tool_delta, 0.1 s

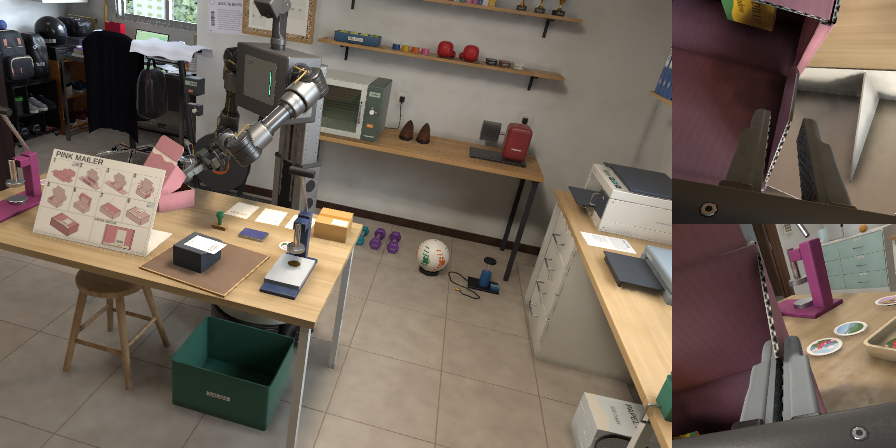R -664 791 2094, -80 -6 -60, -61 6 79, 2. L -504 768 1962, -67 50 -54, 65 4 -76, 22. Base. Camera 914, 5 42 90, 99 -13 0

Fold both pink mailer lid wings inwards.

R500500500500500500502 L480524485520517507500 B500500500
